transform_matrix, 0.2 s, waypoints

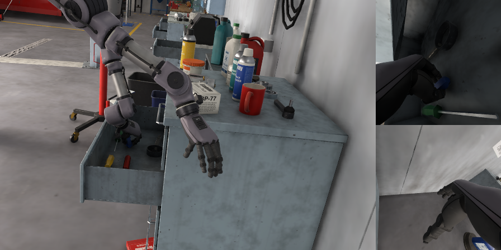R 616 93 284, 0 0 -100, 100 0 0, 96, tips 15 -12 123, 26 105 124, 5 106 125, -16 106 122, -40 102 103. L -33 358 20, -47 16 -87, -37 -93 3, 22, tips 14 -29 124, 22 -64 125, 5 -68 124, -11 -40 64, -27 -37 58. Base. Camera 1159 -610 739, -61 70 -37, 72 68 11
right matrix: 0.000 1.000 0.000 0.616 1.000 0.000 0.000 0.093 0.000 0.000 -1.000 0.284; gripper: 0.096; thumb: 0.015 -0.012 0.123; index: 0.026 0.105 0.124; middle: 0.005 0.106 0.125; ring: -0.016 0.106 0.122; little: -0.040 0.102 0.103
left matrix: 0.799 -0.371 -0.473 -0.033 -0.335 -0.928 0.162 0.358 -0.499 0.029 -0.866 0.020; gripper: 0.022; thumb: 0.014 -0.029 0.124; index: 0.022 -0.064 0.125; middle: 0.005 -0.068 0.124; ring: -0.011 -0.040 0.064; little: -0.027 -0.037 0.058
base: 0.000 0.000 0.000

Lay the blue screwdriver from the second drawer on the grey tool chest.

left matrix: 0.801 -0.375 -0.466 -0.032 -0.339 -0.927 0.161 0.357 -0.493 0.029 -0.870 0.032; gripper: 0.006; thumb: 0.018 -0.053 0.115; index: 0.021 -0.049 0.120; middle: 0.005 -0.056 0.120; ring: -0.011 -0.040 0.061; little: -0.027 -0.037 0.056
